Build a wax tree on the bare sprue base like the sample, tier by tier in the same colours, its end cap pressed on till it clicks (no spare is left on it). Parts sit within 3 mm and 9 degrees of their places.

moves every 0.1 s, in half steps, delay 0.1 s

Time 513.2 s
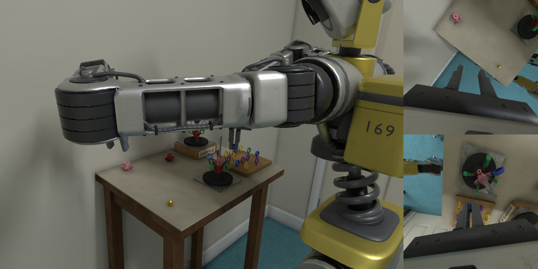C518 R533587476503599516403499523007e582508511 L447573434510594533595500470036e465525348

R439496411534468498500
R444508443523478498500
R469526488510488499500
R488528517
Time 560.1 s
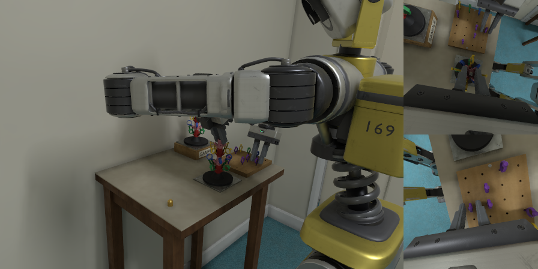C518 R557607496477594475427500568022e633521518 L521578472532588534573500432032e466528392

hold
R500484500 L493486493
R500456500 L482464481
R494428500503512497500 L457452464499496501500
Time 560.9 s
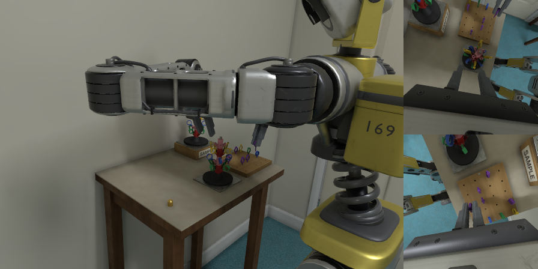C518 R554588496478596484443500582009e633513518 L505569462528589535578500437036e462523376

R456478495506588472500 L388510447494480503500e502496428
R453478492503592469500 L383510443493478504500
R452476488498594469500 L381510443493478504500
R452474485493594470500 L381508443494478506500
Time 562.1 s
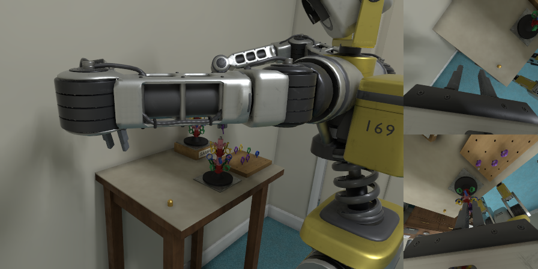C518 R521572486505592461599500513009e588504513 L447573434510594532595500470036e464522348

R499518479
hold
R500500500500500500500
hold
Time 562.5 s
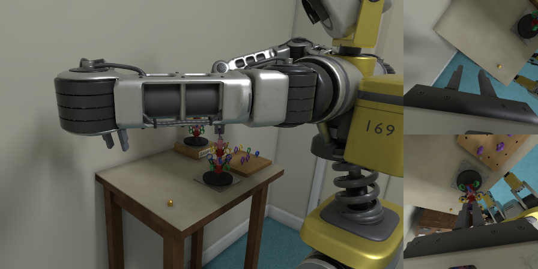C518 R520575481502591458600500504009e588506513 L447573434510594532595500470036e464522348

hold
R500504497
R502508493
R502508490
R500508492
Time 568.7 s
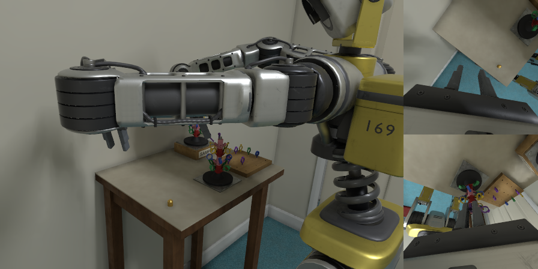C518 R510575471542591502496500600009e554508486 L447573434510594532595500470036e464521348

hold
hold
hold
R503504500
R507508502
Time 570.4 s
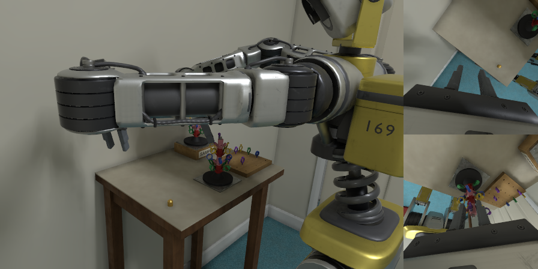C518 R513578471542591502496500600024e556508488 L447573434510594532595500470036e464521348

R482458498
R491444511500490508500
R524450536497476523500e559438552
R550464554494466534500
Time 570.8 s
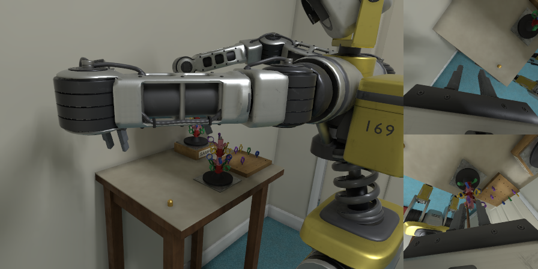C518 R511569473537593504490500600024e557504488 L447573434510594532595500470036e464521348

R566494559489458541500
R571524559484454544500
R574552556480452542500
R574574551477452542500e659558572
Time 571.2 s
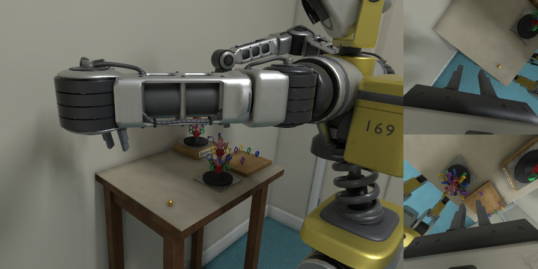C518 R526570486505600502459500591024e584497509 L447573434510594532595500470036e464521348

R573586546474454539500e656572549
R569588542473456535500e640582526
R552594530478466524500e590572510
R529598519487482513500e540560503
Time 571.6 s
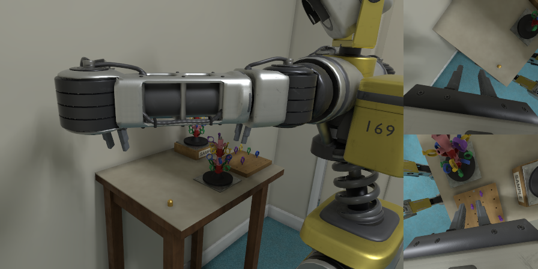C518 R541589495479596480431500572024e617512520 L447573434510594532595500470036e464522348

R511586509494492506500e504540501
R503566503
R500536500
R500512500
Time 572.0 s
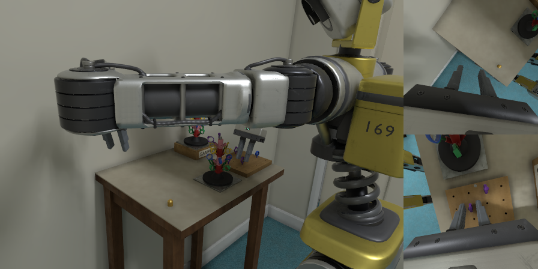C518 R544606497477594475427500568024e621522520 L447573434510594532595500470036e464522348

hold
hold
R500500500500500500484
hold
hold
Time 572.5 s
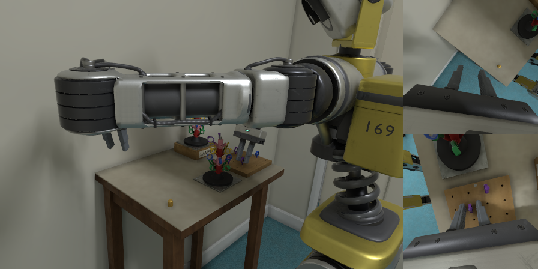C518 R544607497477594475427500568019e620523520 L447573434510594532595500470036e464522348

hold
R501498501
R501480501
R500454500
R497426491504494496500
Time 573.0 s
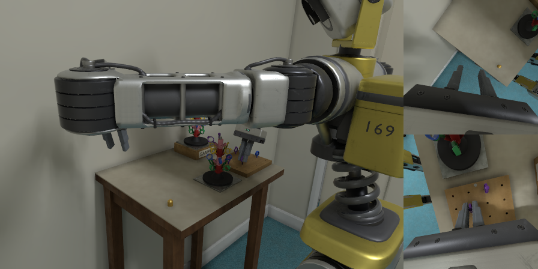C518 R544605497477594475427500568009e621522520 L447573434510594532595500470036e464522348

R493406479510488493500
R487416452523470483500e438436496
R480438425540452472500e376428487
R472452413551444472500e345428467
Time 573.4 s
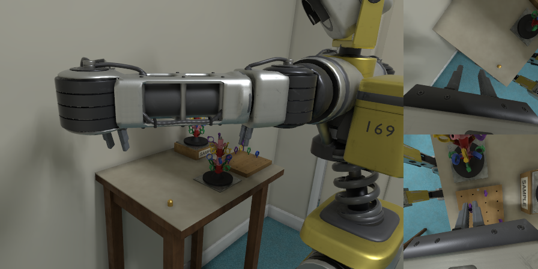C518 R542587491485597481419499559009e617512520 L448573434510594532595500470036e464522348

R466458410554444478500e337432441
R457460413550448485500e344440417
R446460413544454491500
R438468418537462495500
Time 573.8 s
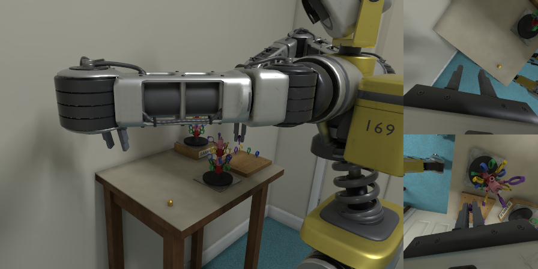C518 R534577472503598519402499520009e582497508 L447573434510594532595500470036e464521348

R433476425531468498500
R451498461520480500500
R476520504507490502500
R494524520
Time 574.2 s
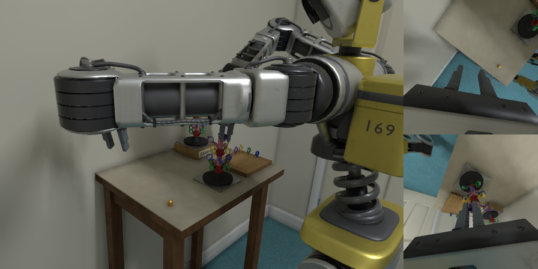C518 R521572458499591542400500497009e561493489 L447573434510594532595500470036e464521348

R498510510500500500500
R500502500
hold
hold
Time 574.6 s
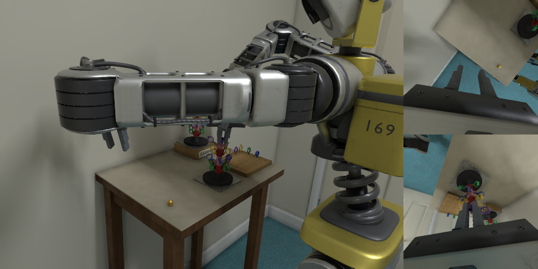C518 R521575461498590543400500496009e561495489 L447573434510594532595500470036e464521348

R500502503
R500504506501500501500
R500508508
R500508508
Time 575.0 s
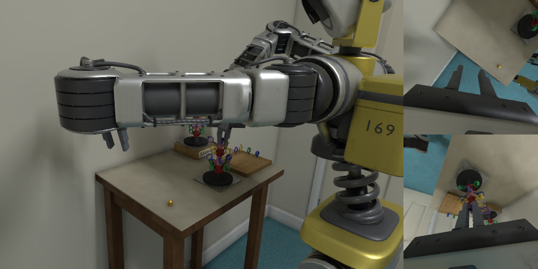C518 R521576461498590543400500496009e561495490 L447573434510594532595500470036e464521348

R500508508
R500508508e501496499
R500506506501498499500e500496497
R500502503
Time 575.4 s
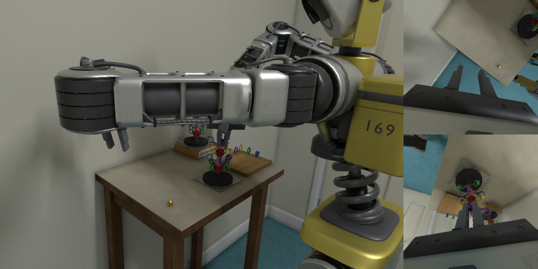C518 R521578463498590543400500496009e561496490 L447573434510594532595500470036e464521348

R500500500500500500500
hold
R500500500500500500515
hold
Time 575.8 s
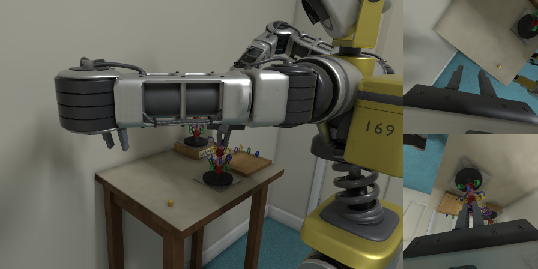C518 R521578463498590543400500495009e561496490 L447573434510594532595500470036e464521348

hold
hold
R500498500
R500480492
R503456483499502501500
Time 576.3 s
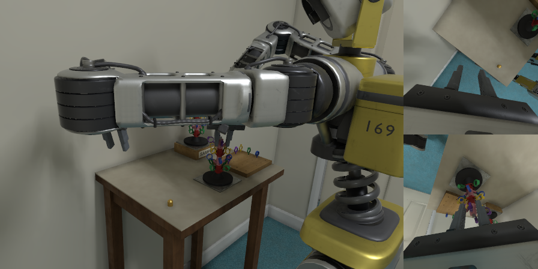C518 R521578463498590544400500495024e561495490 L447573434510594532595500470036e464521348

R525456503487514501500
R550472540472528500500
R558500572460538502500
R555526586453546506500e627538602
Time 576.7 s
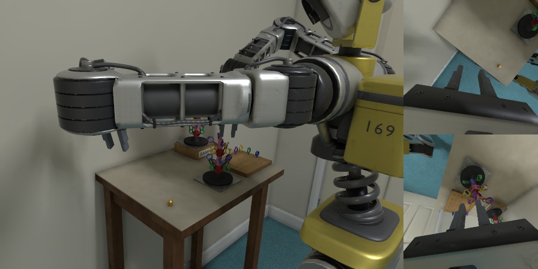C518 R526570465501594534400499506024e570492497 L447573434510594533595500470036e464521348

R534548590447552512500e633560588
R510562588446556519500e625580568
R492574586449556525500e605586545
R480580580454554528500e584582527
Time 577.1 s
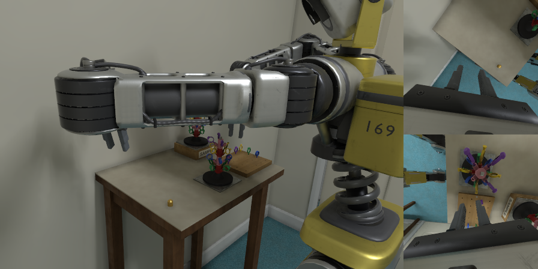C518 R534579484497600495410500543024e598505516 L447573434510594532595500470036e464522348

R484586558470538521500e552572514
R490590530486520511500e514558503
R494578508e497538500
R499560501500502503500e493528498
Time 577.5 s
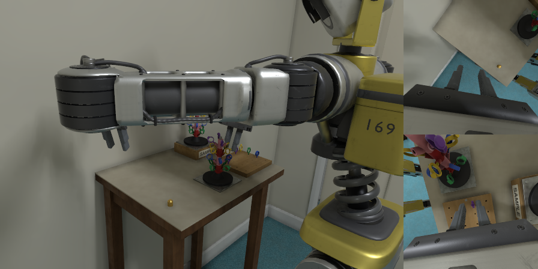C518 R531598497478594475426501568024e610521520 L447573434510594532595500470036e464521348

R500534500
hold
hold
hold
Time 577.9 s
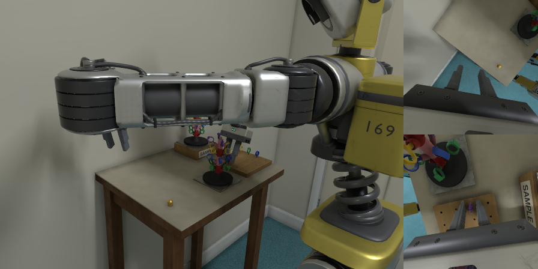C518 R531607497476594475427500568024e609525520 L447573434510594532595500470036e464522348

hold
hold
R500500500500498500484
hold
hold
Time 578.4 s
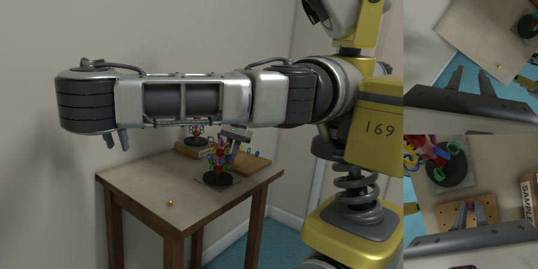C518 R531607497477594475426500568009e609525520 L447573434510594532595500470036e464522348

hold
R500490500
R499462501
R500432497501494499500
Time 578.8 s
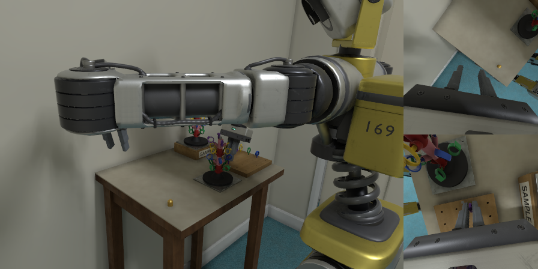C518 R531605497477594475426500568009e609525520 L447573434510594532595500470036e464522348

R506412489507476493500
R510412482514452492500e483448497
R513440473523426489500e459454492
R515466469528412489500e451464489
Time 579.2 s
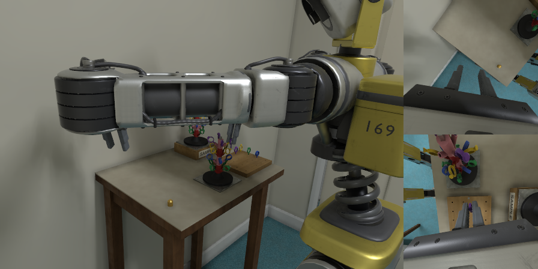C518 R532587495487597478411499546009e609516520 L447573434510594532595500470036e464522348

R515476469530408493500e455470488
R513476470530408499500e466468488
R510476470530406505500e475470488
R508476470530406510500e489472491
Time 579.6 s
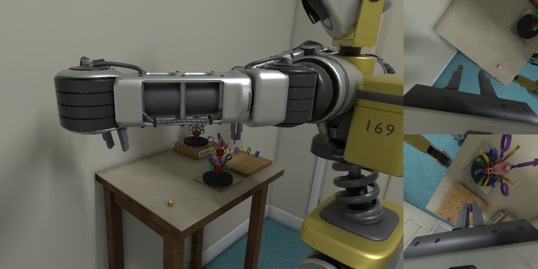C518 R535581488500600497403499477009e600508517 L447573434510594532595500470036e464521348

R503476469527408516500e500476494
R501474466522408520500e517478500
R501472463518408524500
R499474462515408527500
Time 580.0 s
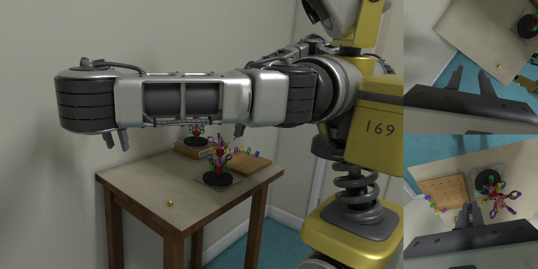C518 R536575480482598512442500419009e600503516 L447573434510594532595500470036e464521348

R496476459509408530500
R491488462504422524500
R476514476501454516500
R469526488500482506500
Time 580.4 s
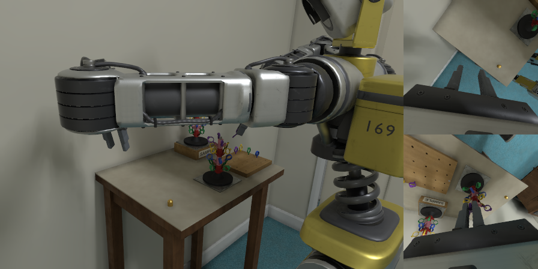C518 R534572472459591500500500400009e609504518 L448573434510594532595500470036e464522348

R480518497
R494506500500500500500
hold
hold
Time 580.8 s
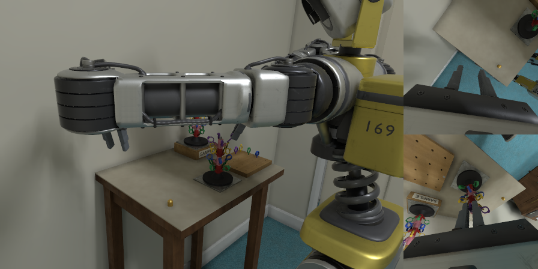C518 R531575471458591499504500400009e606507518 L447573434510594532595500470036e464521348

R499502501499498501500
R494506503
R493508501499500499500
R490508498499502499500e486496497
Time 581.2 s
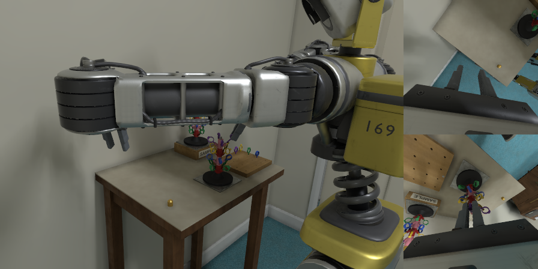C518 R530576472458591498505500400009e606508518 L447573434510594532595500470036e464522348

R490508498500504500500
R493508498
R496506499500502500500
hold
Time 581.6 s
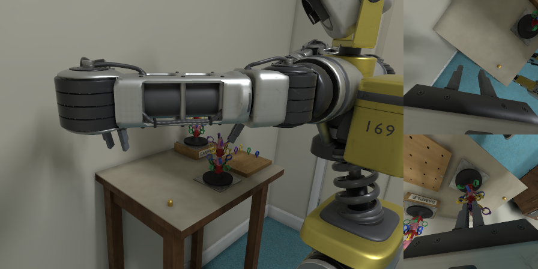C518 R528578471458591498503499400009e603508518 L447573434510594532595500470036e464522348

hold
hold
R500500500500500500515
hold
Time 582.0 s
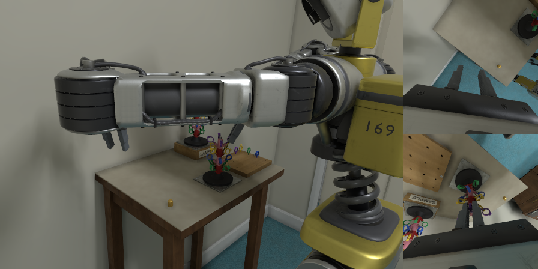C518 R528578471458591498503499400009e603508518 L447573434510594532595500470036e464522348

hold
hold
R503496500 L503502500500500500504
R510480502 L518510499503506500500
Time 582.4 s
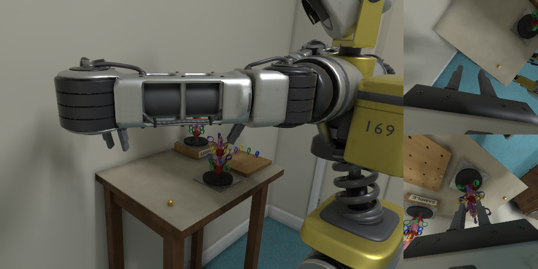C518 R528578471458591498503499400024e603508518 L447573434510594532595500470036e464522348

R517460506501502499500 L541522496504514499500
R522458534501510496500 L567536494506522497500
R520470570500518492500 L588548493507530496500
R511492598500526486500 L599552490510534496500
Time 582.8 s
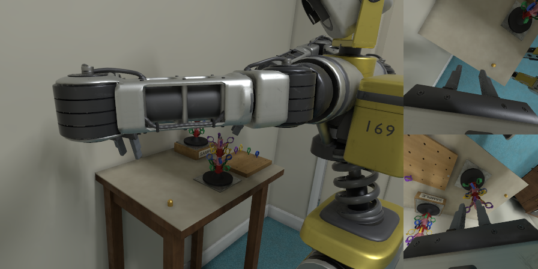C518 R532570477460592501497500400024e609504518 L458579433516593534591500458040e465523345

R503514609499530484500 L602554490510534493500
R498526613497532483500 L592560491509530492500
R500528615497532483500e499508501 L581566494507526493500
R500526612496532484500e493506501 L554560495504518496500
